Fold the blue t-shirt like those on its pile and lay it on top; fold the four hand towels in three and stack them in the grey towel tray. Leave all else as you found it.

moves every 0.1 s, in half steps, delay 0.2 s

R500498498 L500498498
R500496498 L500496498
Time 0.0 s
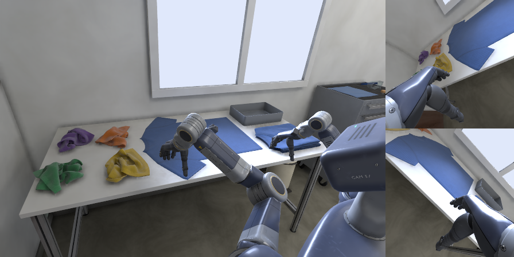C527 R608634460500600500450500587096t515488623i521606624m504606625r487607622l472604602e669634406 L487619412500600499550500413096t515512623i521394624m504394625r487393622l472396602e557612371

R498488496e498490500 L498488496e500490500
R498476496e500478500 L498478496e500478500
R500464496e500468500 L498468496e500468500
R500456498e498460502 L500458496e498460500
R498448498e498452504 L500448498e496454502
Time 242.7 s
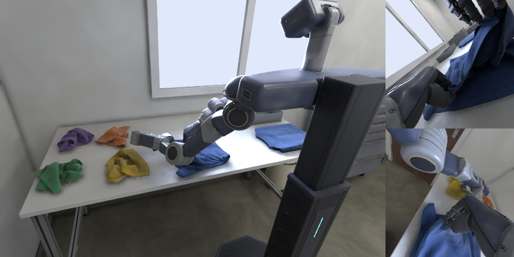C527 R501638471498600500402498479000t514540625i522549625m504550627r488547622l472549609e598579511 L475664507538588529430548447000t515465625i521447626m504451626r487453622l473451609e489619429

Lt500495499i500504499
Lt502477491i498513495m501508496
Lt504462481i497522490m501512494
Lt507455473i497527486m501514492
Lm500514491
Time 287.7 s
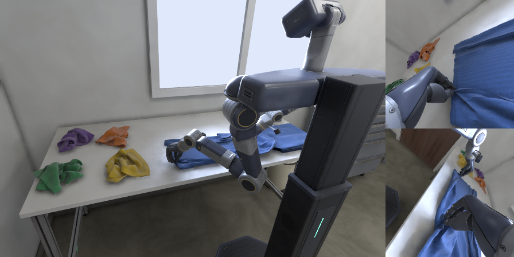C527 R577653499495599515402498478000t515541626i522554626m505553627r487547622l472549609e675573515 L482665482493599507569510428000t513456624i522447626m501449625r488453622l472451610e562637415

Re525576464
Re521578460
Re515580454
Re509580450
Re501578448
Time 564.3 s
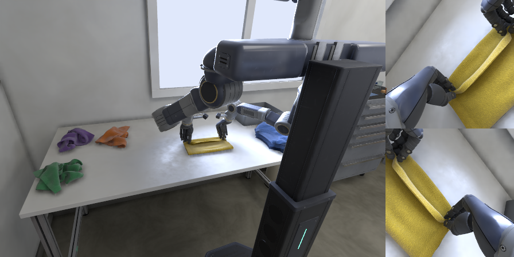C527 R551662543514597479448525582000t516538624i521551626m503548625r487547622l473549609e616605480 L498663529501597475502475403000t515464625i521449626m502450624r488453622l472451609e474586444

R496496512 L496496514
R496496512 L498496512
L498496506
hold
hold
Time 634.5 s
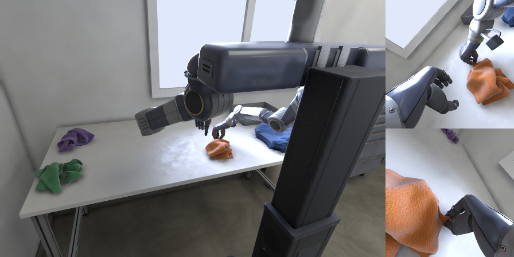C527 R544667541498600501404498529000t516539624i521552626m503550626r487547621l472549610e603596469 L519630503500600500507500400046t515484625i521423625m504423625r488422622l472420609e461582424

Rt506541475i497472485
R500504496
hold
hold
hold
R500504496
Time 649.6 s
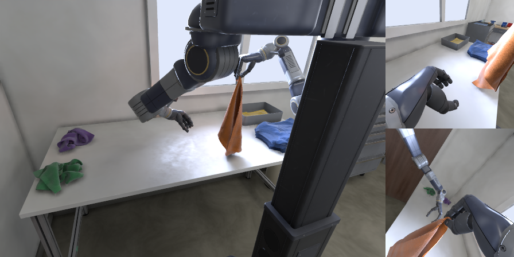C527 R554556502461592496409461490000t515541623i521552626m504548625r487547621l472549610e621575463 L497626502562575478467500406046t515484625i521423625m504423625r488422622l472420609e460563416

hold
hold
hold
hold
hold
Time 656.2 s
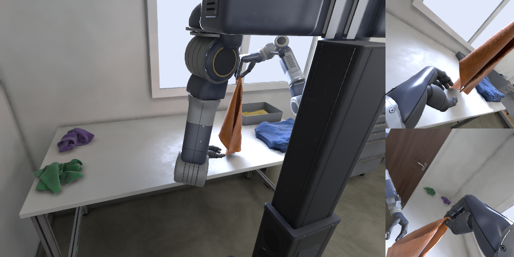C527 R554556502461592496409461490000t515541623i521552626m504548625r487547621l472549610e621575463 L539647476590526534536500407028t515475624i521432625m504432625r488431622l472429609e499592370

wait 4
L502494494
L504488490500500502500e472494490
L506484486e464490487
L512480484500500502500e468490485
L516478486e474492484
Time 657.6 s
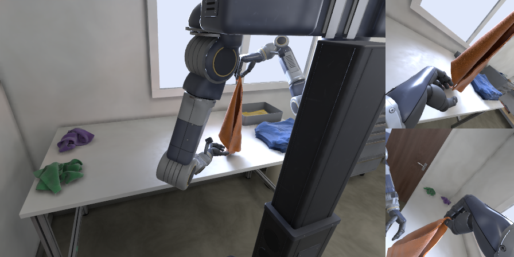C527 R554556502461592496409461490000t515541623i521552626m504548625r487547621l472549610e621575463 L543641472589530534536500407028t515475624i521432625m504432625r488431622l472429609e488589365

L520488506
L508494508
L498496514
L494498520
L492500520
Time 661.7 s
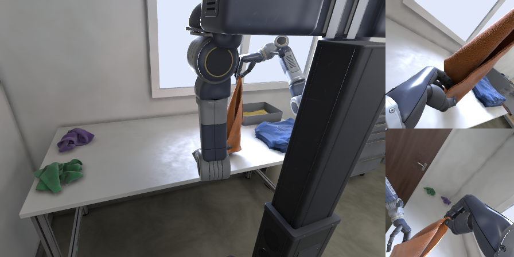C527 R554556502461592496409461490000t515541623i521552626m504548625r487547621l472549610e621575463 L549642487589530534536500407028t515475624i521432625m504432625r488431622l472429609e516592377

hold
hold
hold
L500498496
hold
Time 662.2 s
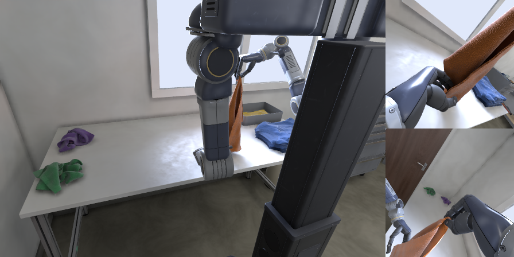C527 R554556502461592496409461490000t515541623i521552626m504548625r487547621l472549610e621575463 L550643487589530534536500407028t515475624i521432625m504432625r488431622l472429609e517592378

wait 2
Lt500495500i500505500m500505500r500505500l500505500
hold
Lt500495500i500505500m500505500r500505500l500505500
Lt500496500i500505500m500505500r500505500l500505500
Lt500496500i500505500m500505500r500505500l500505500
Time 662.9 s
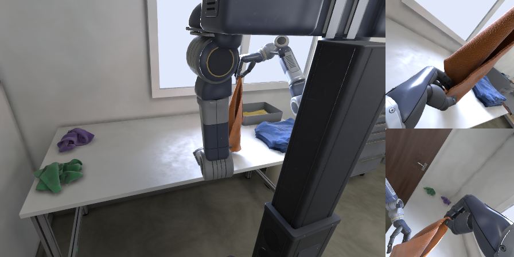C527 R554556502461592496409461490000t515541623i521552626m504548625r487547621l472549610e621575463 L550643487589530534536500407020t515471624i521436625m504436625r488436622l472434609e517592378

Lt500496500i500505500m500505500r500505500l501505500
Lt500495500i500505500m500505500r500505500l501505500
Lt500495500i500505500m500505500r500505500l500505500
Lt500495500i500505500m500505500r500505500l500505500
Lt500495500i500506500m500505500r500505500l500505500
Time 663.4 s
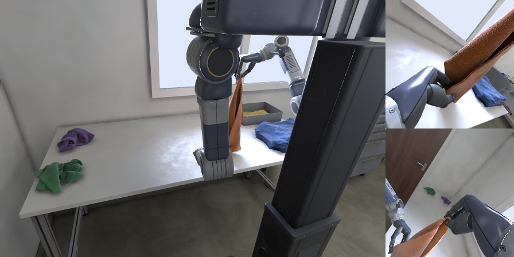C527 R554556502461592496409461490000t515541623i521552626m504548625r487547621l472549610e621575463 L550643487589530534536500407005t515464625i521444626m504444626r488443622l473442609e517592378

Lt500494500i500506500m500506500r500505500l500505500
Lt500492499i500507498m500506499r500505500l500505500
Lm500503498r500504500l500504500
Lt502474489i498515494m500507495
Lt505460479i497523490m501512493
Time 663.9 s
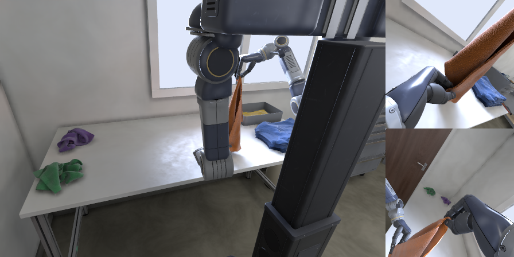C527 R554556502461592496409461490000t515541623i521552626m504548625r487547621l472549610e621575463 L550643487589530534536500407000t515462626i522447626m504449627r488451622l472450609e517592378

Lt507454471i497528486m501514492
Lt507455472
hold
hold
hold
hold
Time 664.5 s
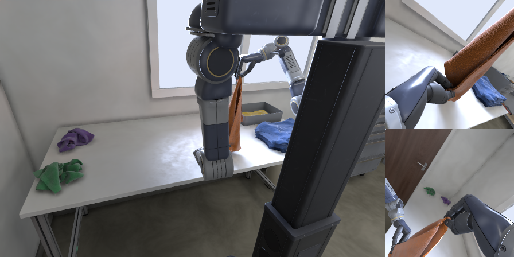C527 R554556502461592496409461490000t515541623i521552626m504548625r487547621l472549610e621575463 L550643487589530534536500407000t515460625i521449626m506449626r488453622l472451609e517592378

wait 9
Le492500500
Le482502498
hold
Le484502500
hold
hold
Re512494502 Le492500500
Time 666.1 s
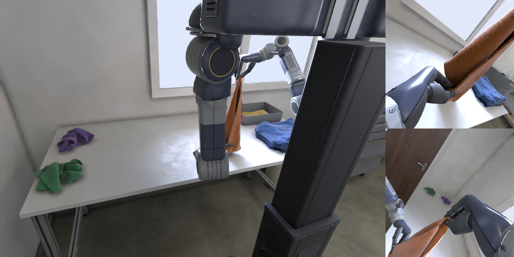C527 R554556502461592496409461490000t515541623i521552626m504548625r487547621l472549610e621575463 L550642487589530534536500407000t515460625i521449626m506449626r488453622l472451609e513593377

Re522490504
Re526488504
R502500496e524490502 L500498494
R506502496500504498500e516498496 L492496490498500504500
R508506494500510498500e510506488 L484494488496502510500
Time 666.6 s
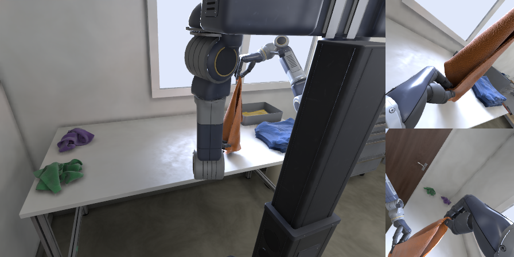C527 R554556502461592496409461490000t515541623i521552626m504548625r487547621l472549610e626573463 L550642487589530534536500407000t515460625i521449626m506449626r488453622l472451609e511593377

R512512490500514496500 L478490482496504516500
R518518488498518494500 L470488478494504520500
R520520486498520494500 L466486475492504522500e424490475
R522524486500522494500 L466484471492506524500e408482483
R522524486500522492500 L466482473492506524500e400474494
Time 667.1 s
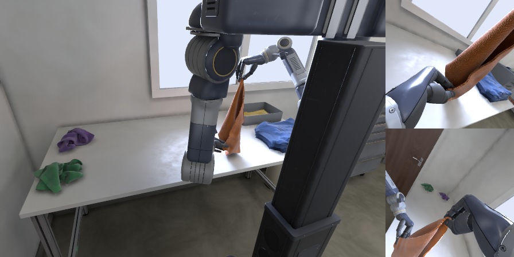C527 R558560500464593500407464501000t515541623i521552626m504548625r487547621l472549610e629577457 L544641483585543530533500406000t515459625i521449626m506449626r488453622l472451609e497591371

R520524484500522492500 L468482475492504522500e410472499
R520528484500520494500 L470480474494504520500e448480489
R522528484498520494500 L470480474494504520500e486490474
R524530482498520494500 L468482471492504522500e499492468
R524534480498522492500 L465480467492504524500e499492466
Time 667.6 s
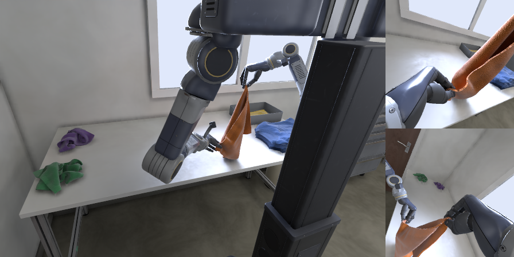C527 R564568497470595506407469521000t515541623i522552626m504548625r487547621l472549610e628584445 L534637476575562523528501404000t515459625i521449626m506449626r488453622l472451609e479586367

R526538478496522492500 L463478465494504524500
R526540478496522492500 L461478463494504524500
R524542478498522494500 L461478463494504524500
R524544476498522494500 L463476461494504524500
R526544474496522492500 L467474461494504524500
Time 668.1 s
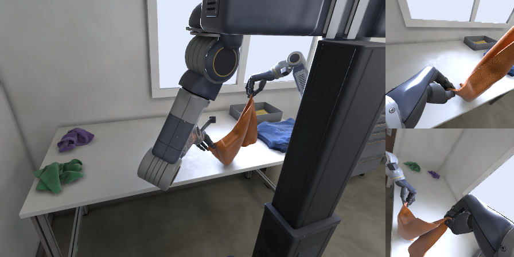C527 R571578492478597509412476541000t515541623i522552626m504548625r487547621l472549610e620591428 L523632467559579516525501403000t515459625i521449626m506449626r488453622l472451609e478582357

R526544474496520492500 L469474460494504524500
R522546474496520492500 L471476462494502524500e482482480
R520546472496522492500 L473476464492502524500e472478486
R518544472496522494500 L477476466494504522500e466474493
R514544472496522494500 L481478466496504522500e466474495
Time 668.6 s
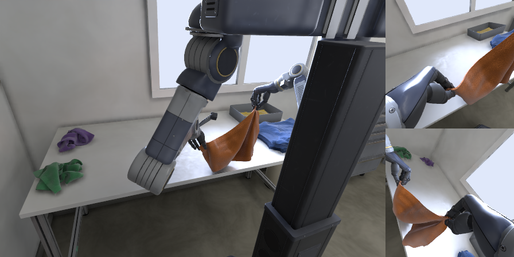C527 R578591486486599509421483558000t515541623i522552626m504549625r487547621l472549610e602592407 L514626456540591510523501403000t515459625i521449626m506449626r488453622l472451609e473577351

R514544470494522494500 L483478466496502522500e468474495
R514542470494520494500 L485478466496500522500e468474499
R514542470494520494500 L489480466496502522500e468474503
R515544468494522494500e437454445 L491480466496502522500e470476506
R516542470496520494500e429448457 L493480468498502522500e470478510
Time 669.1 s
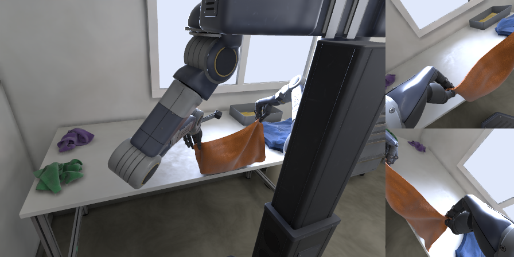C527 R582603478493600507434490574000t515542623i522552626m504549625r487547621l472549610e584584389 L507620447520598506521501402000t515459625i521449626m506449626r488453622l472451609e464570349

R512538472496518494500e431448469 L494482472498502520500e472482514
R510530478496516496500e444456481 L496486476498500516500e466480527
R508524482496512498500e458464491 L500490482498500514500e459476541
R506514490498508498500e476478494 L502494490e469482535
Re492492498 Le488492516
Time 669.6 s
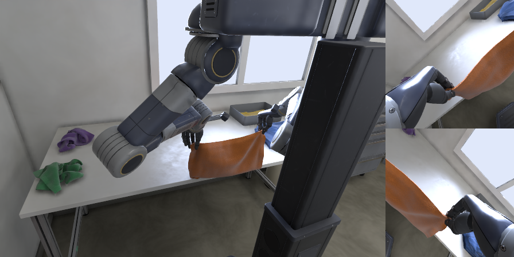C527 R585614470498600503447496585000t515542623i522551626m504549625r487547621l472549610e568571381 L505616440502600504520503402000t515459625i521449626m506449626r488453622l472451609e454563355

R504500498
hold
L502498498500500502500
hold
hold
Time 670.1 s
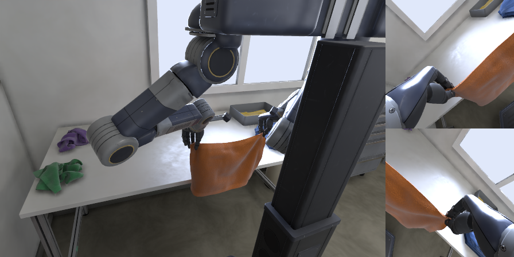C527 R585615470499600502449497586000t515542623i522551626m504549625r487547621l472549610e566570381 L505615439500600503519503402000t515459625i521449626m506449626r488453622l472451609e452562357

R504500500
hold
hold
hold
hold
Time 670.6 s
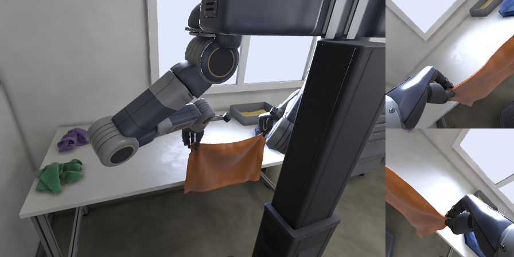C527 R585615470499600503449497586000t515542623i522552626m504549625r487547621l472549610e567570381 L505615439499600503519503402000t515459625i521449626m506449626r488453622l472451609e452562357

hold
hold
R502502500 L502500500
R502510500e500512502 L504510500e500510500
R502524498e500528502 L504524498e500526500
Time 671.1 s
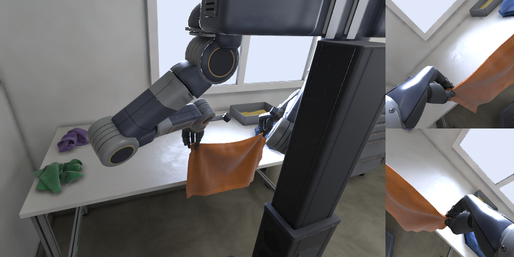C527 R585615470499600503449497586000t515542623i522551626m504549625r487547621l472549610e567571381 L504615439499600503519503402000t515459625i521449626m506449626r488453622l472451609e452563357

R502540498e500540500 L502538498e500538500
R502550498e500544500 L502550498e500542500
R502552498e500544500 L502552500e500544500
R502548498e500544500 L502548500e502544500
R502544500e502544500 L502544498e500542498
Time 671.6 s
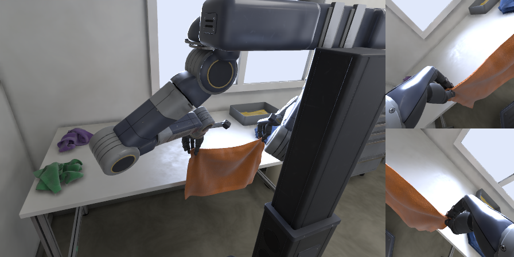C527 R585625470499600502449497586000t515542623i522551626m504549625r487547621l472549610e567580381 L505625439499600503519503402000t515459625i521449626m506449626r488453622l472451609e453573357

R502540500e500542502 L502540498e500540500
R502538498e500542502 L502536498e500540500
R502536498e500542500 L502536498e500542500
R502528498e500544502 L502528498e500542500
R502514498e500526502 L502514500
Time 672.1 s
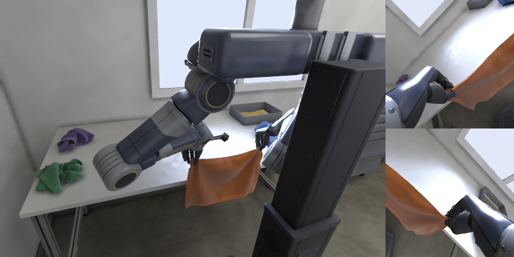C527 R585637470499600502449497586000t515542623i522551626m504549625r487547621l472549610e567592381 L505637439499600503519503402000t515459625i521449626m506449626r488453622l472451609e453584357

hold
hold
hold
hold
hold
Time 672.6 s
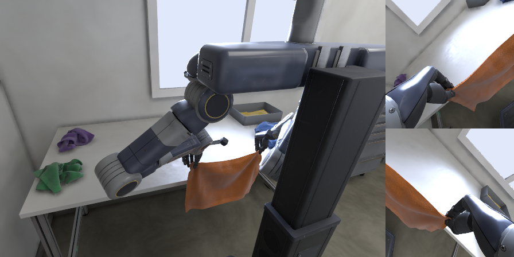C527 R585640470499600502449497586000t515542623i522551626m504549625r487547621l472549610e567595381 L505640439499600503519503402000t515459625i521449626m506449626r488453622l472451609e453588357

hold
hold
hold
hold
hold
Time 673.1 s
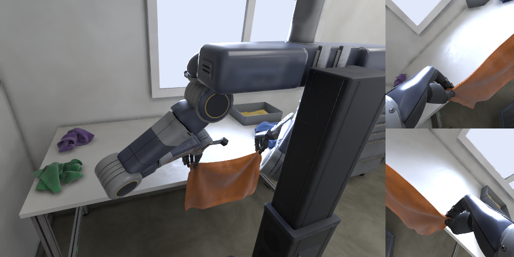C527 R585640470499600502449497586000t515542623i522551626m504549625r487547621l472549610e567595381 L505640439499600503519503402000t515459625i521449626m506449626r488453622l472451609e453588357

hold
hold
hold
hold
hold
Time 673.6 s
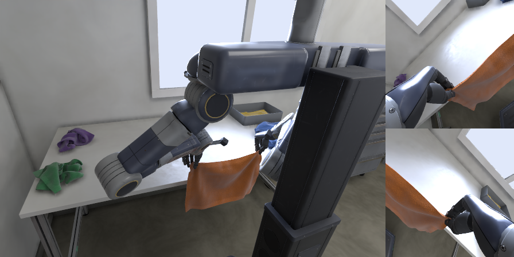C527 R585640470499600502449497586000t515542623i522551626m504549625r487547621l472549610e567595381 L505640439499600503519503402000t515459625i521449626m506449626r488453622l472451609e453588357

hold
hold
hold
hold
hold
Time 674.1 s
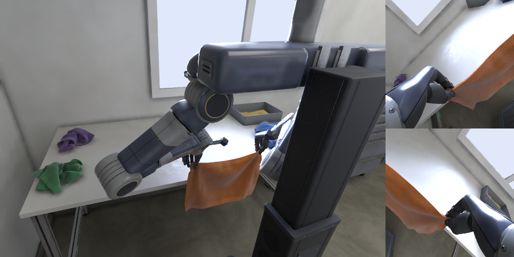C527 R585640470499600502449497586000t515542623i522551626m504549625r487547621l472549610e567595381 L505640439499600503519503402000t515459625i521449626m506449626r488453622l472451609e453588357

hold
hold
Re490496508
Re478490514
Re470486520
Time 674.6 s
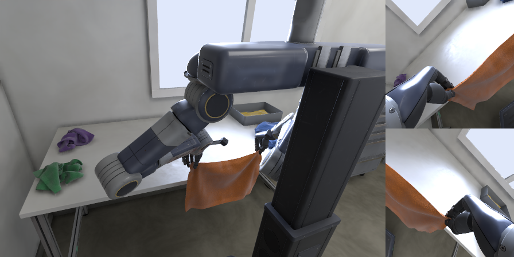C527 R585640470499600502449497586000t515542623i522551626m504549625r487547621l472549610e566595381 L505640439499600503519503402000t515459625i521449626m506449626r488453622l472451609e453588357

R500500502e472488522 L502500500
R498504510e486500520 L498502510e494498512
R496506520 L492504522e488496522
R495508534500502500500 L487508534
R491510542500504500500 L483510542500502500500
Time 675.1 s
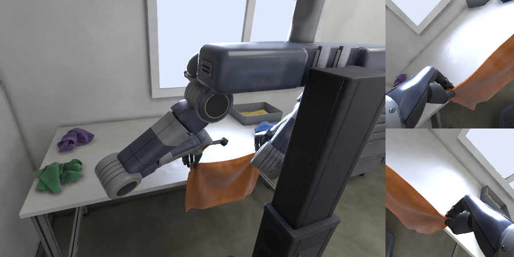C527 R585641471499600502449497586000t515542623i522551626m504549625r487547621l472549610e561594386 L504640441500600503519503402000t515459625i521449626m506449626r488453622l472451609e451587359

R489512548500504502500 L481512548
R487512550500504502500e513526534 L479512552
R487512550e511524534 L479512554
R485512550502504500500e517524532 L479512554
R487512550e532530525 L479510554
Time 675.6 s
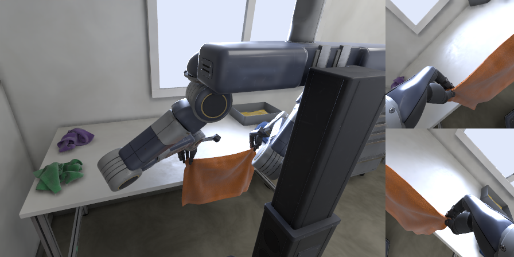C527 R581644484498600502451498587000t515542623i522551626m504549625r487547621l472549610e565601395 L498644454500600503518503402000t515459625i521449626m506449626r488453622l472451609e451590368

R485510550502504500500e548536525 L479510554502502500500
R485510548e558538525 L479510554
R485510548500504502500e564538529 L479510554
R485510548500504502500e571534535 L479508554500502502500
R485508544500504500500e569530535 L481508550
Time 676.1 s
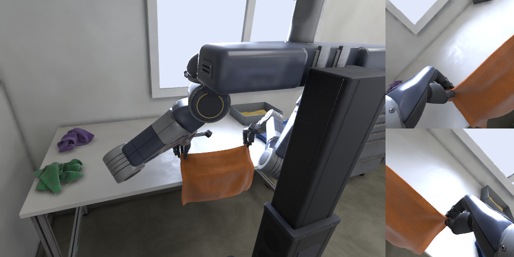C527 R576647498499600502454497589000t515542623i522551626m504549625r487547621l472549610e578611402 L492647469500600503518503402000t515459625i521449626m506449626r488453622l472451609e451591378

R488506530e544518527 L487506536500500500500
R494504516e516508518 L494502522
R494502510500502500500e508504512 L494500514
R498520492496502498500e566514503 L494500514
R506528486494502498500e644518512 L494500516500502500500
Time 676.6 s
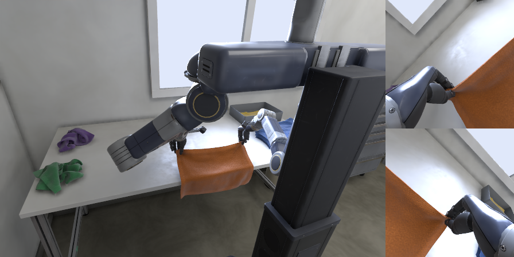C527 R573650507499600501456498590000t515542623i522551626m504549625r487547621l472549610e589616409 L488649480500600502517502401000t515459625i521449626m506449626r488453622l472451609e450590386

R506506510500502500500e693504559 L496500516
R493482540504502504500e645488588 L494502524
R477480556506504504500e582482597 L487506540
R475496552502506502500e543480585 L479508552498502500500
R477508546e523480574 L477508556
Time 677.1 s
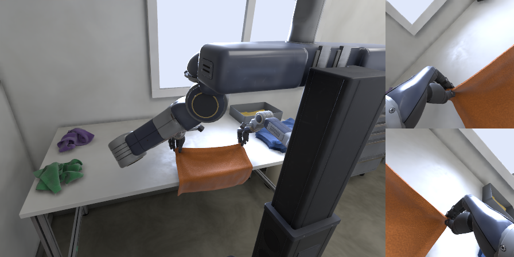C527 R572651512499600501458499591000t515542623i522551626m504549625r487547621l472549610e624615425 L485650486500600502516502401000t515459625i521449626m506449626r488453622l472451609e450589392

R481508544500504500500 L479506554500502500500
R483508542500506500500 L479506552500502500500
R483510542500506500500 L481508552500502500500
R483512544498504500500 L481510554
R483514544498504500500 L479514554498502500500e515480556
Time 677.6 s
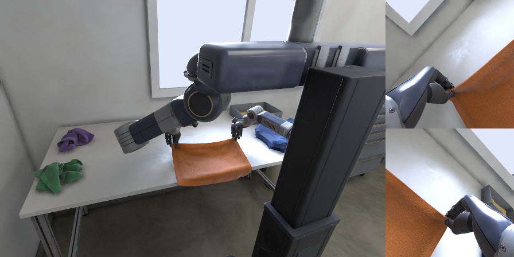C527 R565653525499600500462500593000t515542623i522551626m504549625r487547621l472549610e627610443 L479653501500600500514500401000t515459625i521449626m506449626r488453622l472451609e451584406

R483516544498504498500 L479516552e519480558
R481518544498504498500 L479516552498500500500
R481520544498504500500 L479518550498500500500
R483520542498504500500 L481520548498500500500
R485520540498504498500 L483522546498500500500
